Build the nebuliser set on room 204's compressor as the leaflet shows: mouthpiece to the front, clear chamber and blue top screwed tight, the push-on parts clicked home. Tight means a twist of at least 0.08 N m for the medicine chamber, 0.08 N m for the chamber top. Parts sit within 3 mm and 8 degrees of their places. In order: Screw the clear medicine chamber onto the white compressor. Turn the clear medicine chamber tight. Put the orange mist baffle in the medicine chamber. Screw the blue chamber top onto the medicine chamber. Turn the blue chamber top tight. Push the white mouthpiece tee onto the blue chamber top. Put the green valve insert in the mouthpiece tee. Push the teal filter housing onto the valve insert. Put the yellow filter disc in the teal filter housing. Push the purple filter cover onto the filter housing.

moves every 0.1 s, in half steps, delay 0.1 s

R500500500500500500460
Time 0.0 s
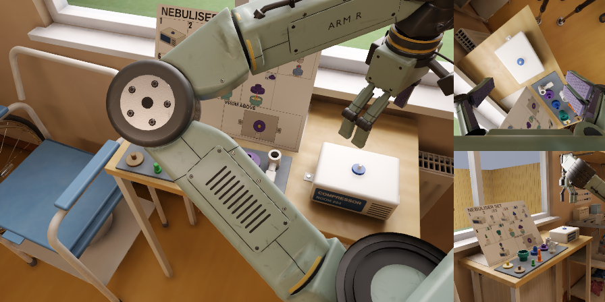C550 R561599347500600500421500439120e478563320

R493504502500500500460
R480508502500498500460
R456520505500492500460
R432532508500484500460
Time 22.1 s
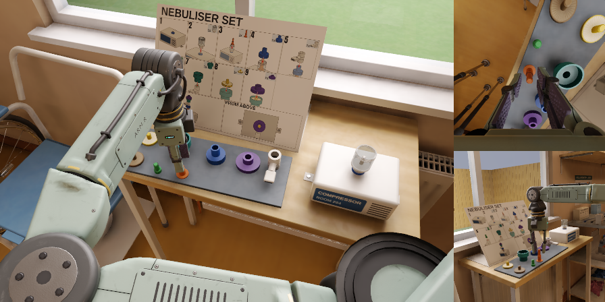C550 R468643364500600500490500600029e453585276

R500500500500500500500
R500500500
hold
hold
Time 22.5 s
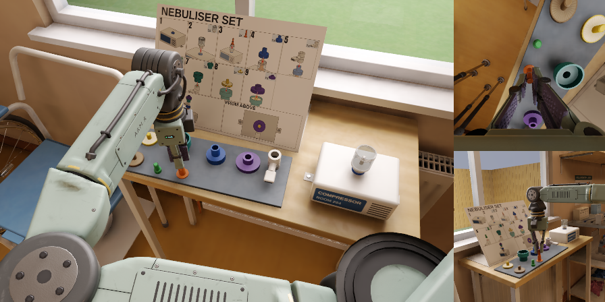C550 R468643364500600500490500600010e453585276

hold
hold
hold
hold
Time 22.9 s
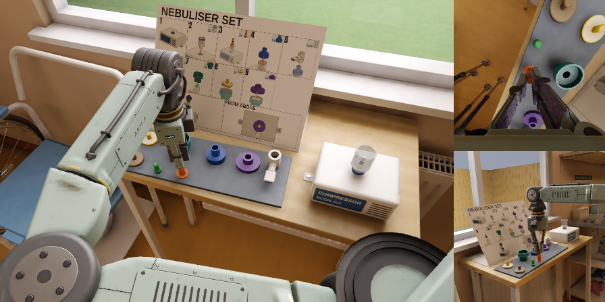C550 R468643365500600500490500600009e453585276

R500486500e504486501
R506468500500498500500
R526446498500486500500
R552434495500470500500
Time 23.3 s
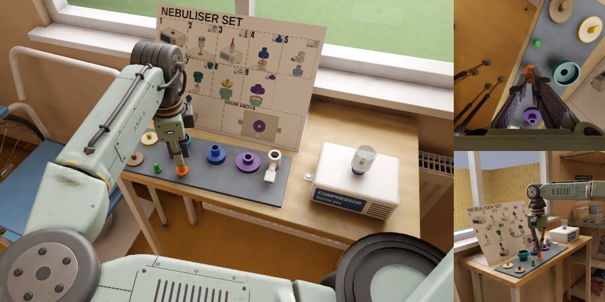C550 R470637364500600500487500599009e454581276

R578434491500442500500e521440507
R598444489500418500500e517456514
R609456488500406500500e512474523
R611466489501404498500e508488534
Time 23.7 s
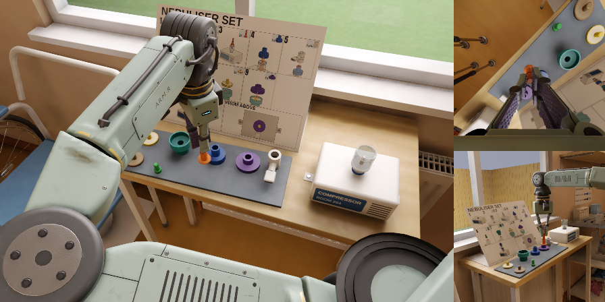C550 R489625362499600500439499579009e457572278

R610468489501402498500e508490540
R615466488501400498500e512486548
R613466487499402497500e517484553
R615466488501400498500e517496566
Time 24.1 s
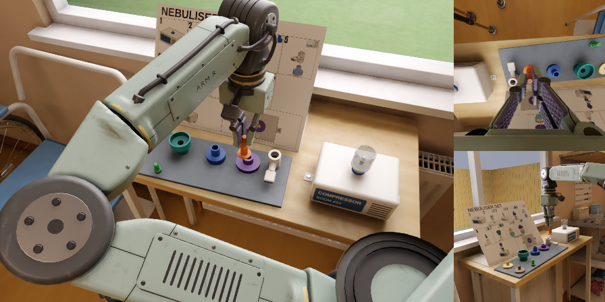C550 R509619360499600500405499531009e459570284

R612466489501402498500e523494572
R615466488501400498500e532482573
R615466488500400500500e538482579
R615466488501400498500e541494588
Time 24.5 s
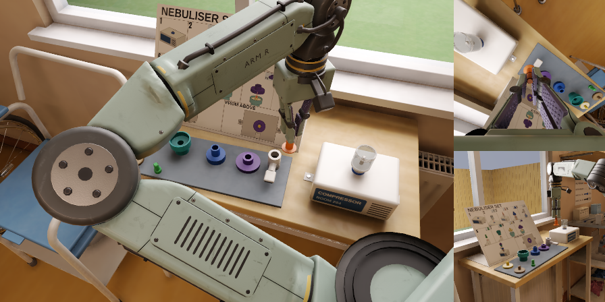C550 R535611357499600500411499454009e466566302

R612468489501402498500e549488583
R610470491501404498500e558484581
R604478489501416498500e561484574
R591492491501434498500e554494567
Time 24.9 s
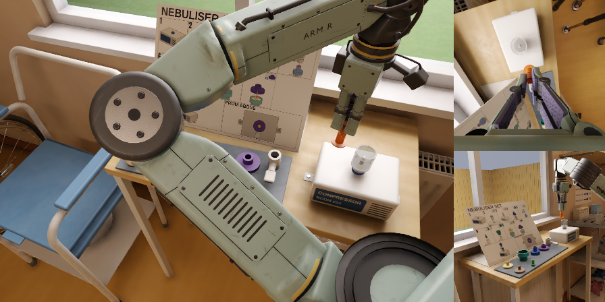C550 R558605354499600500458499409009e477563319

R565516493501460498500e538504547
R539534496e520510529
R515534498e503512511
R504524499
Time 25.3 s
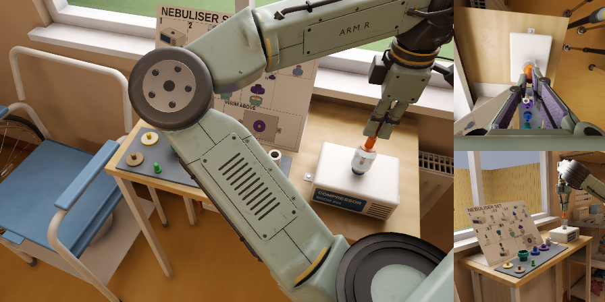C550 R567610353500600500474500403009e483563326

R500512500500500500500
hold
hold
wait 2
R500510500
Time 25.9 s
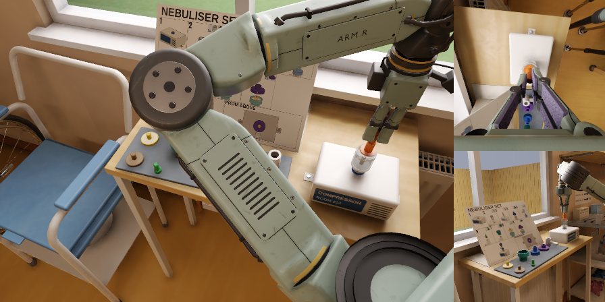C550 R567611353500600500474500403009e483564326

R498520499
R498530499
R500534500
R500534500
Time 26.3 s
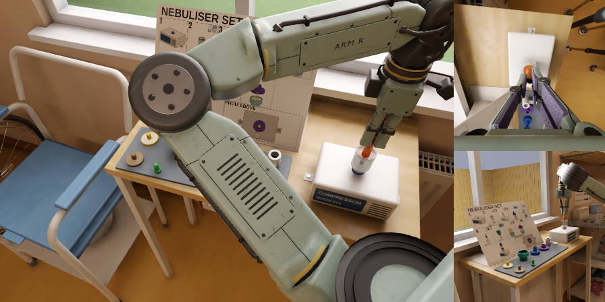C550 R567617353499600500474499403009e482566327

R500530500
R500520500
R500512500
R500506500
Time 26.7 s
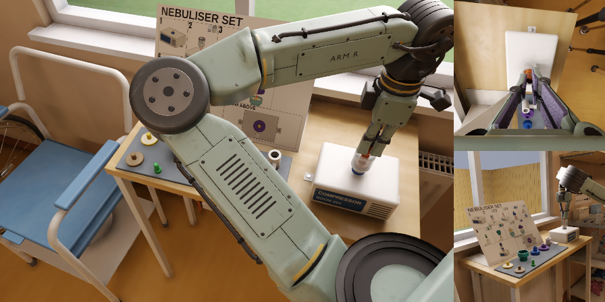C550 R567621353499600500474499403009e481568327

hold
hold
R500500500500500500516
hold
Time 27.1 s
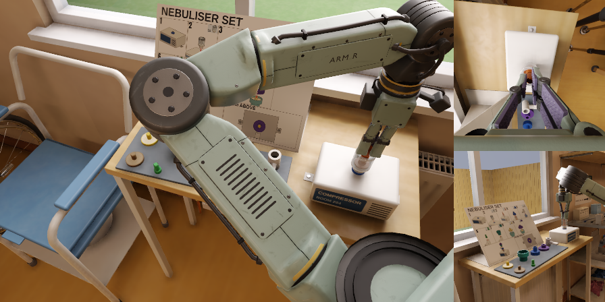C550 R567622353500600500474500403010e481568327

hold
hold
hold
hold
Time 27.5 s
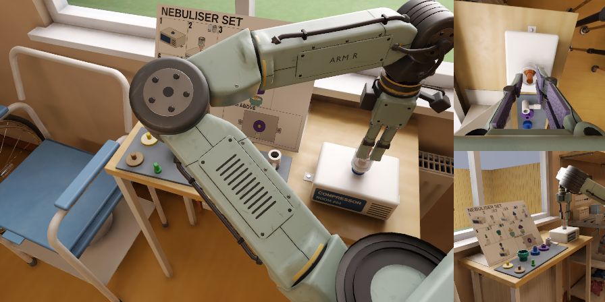C550 R567622353499600500474500403025e481568327

R500492500
R500480500
R497464501500500500513
R491448503
R468454509
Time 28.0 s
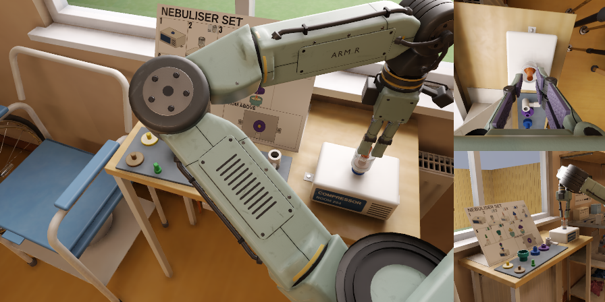C550 R567616353500600500474500403026e481566326

R435476519500498500500
R408506526
R396524530500498500500
R394532530500498500500
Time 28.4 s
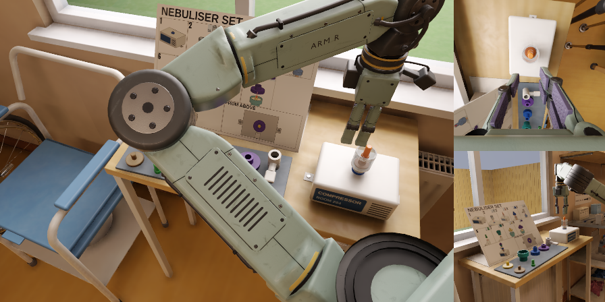C550 R553613358500600500475500403038e471572318

R396534530e450540446
R392536531499498502500
R392536531499496502500
R394534530e471510440
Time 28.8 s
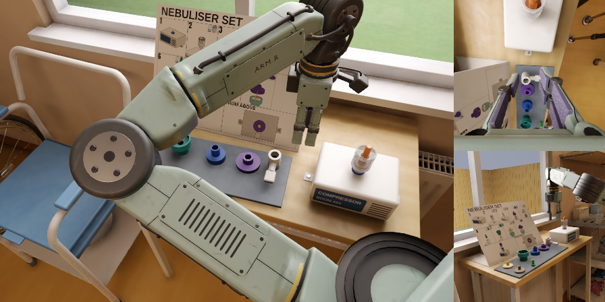C550 R531620364500600499476499403038e462581307

R394534530e477498440
R392534531501498503500
R396536530502498501500
R399538529502496501500
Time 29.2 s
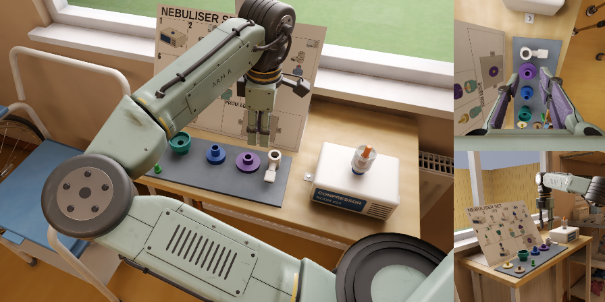C550 R509627370500600499478499402038e457584297

R406538527
R424540522e490524484
R449542515e493516487
R470538509e495516494
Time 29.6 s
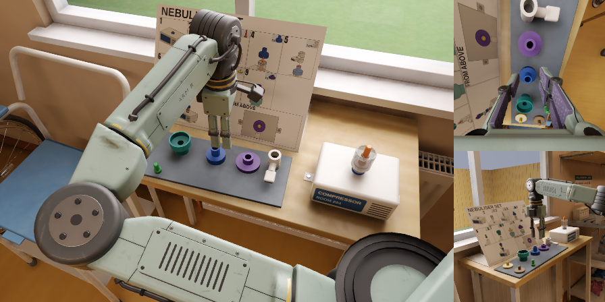C550 R491635375501600500480500402038e455590294

R486530504
R497518503
hold
hold
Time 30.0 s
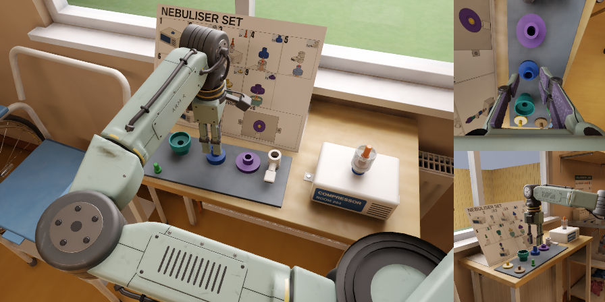C550 R488641376500600500480500402038e454592293

hold
hold
hold
R500506500
R499514502
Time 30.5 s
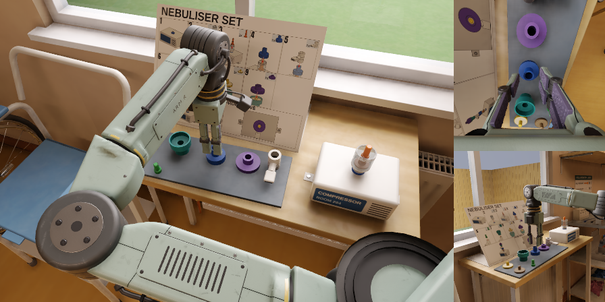C550 R488641376500600500480500402038e454592293

R499522502
R500528500
R500526500
R500520500
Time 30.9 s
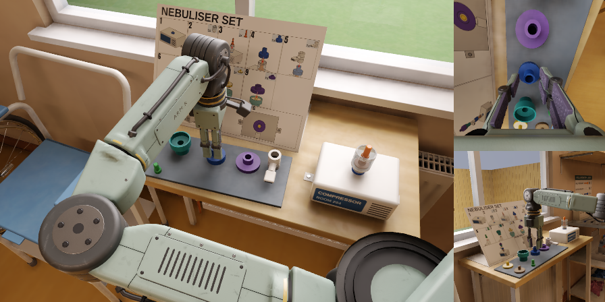C550 R488646376500600500480500402038e454595293

R502514501
R502508501
hold
hold
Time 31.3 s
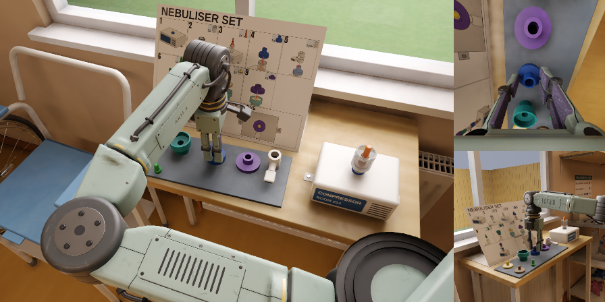C550 R488648377500600500480500402038e454596293

R500500500500500500462
hold
hold
hold
hold
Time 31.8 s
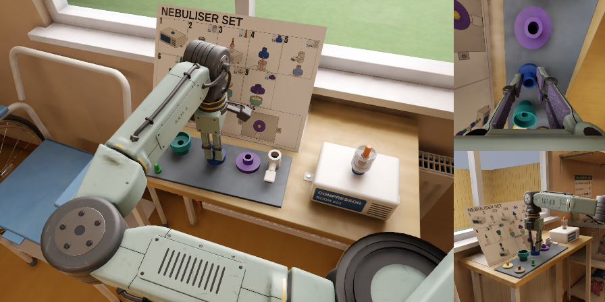C550 R488648377500600500480500402021e454596293

hold
hold
hold
hold
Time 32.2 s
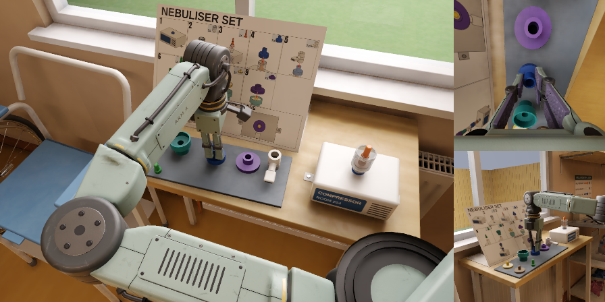C550 R488648377500600500480500402020e454596293

hold
R500486500
R504470499
R521446492500498500500e506466502
R544430487500496500500e510452507
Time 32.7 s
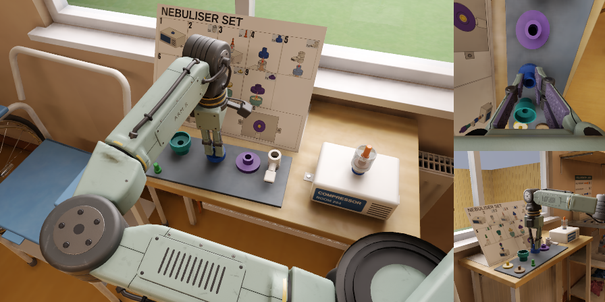C550 R490642376500600500480500402020e454593294

R567428479500494500500
R586436474498490499500
R599446472498488499500
R601452471498488499500
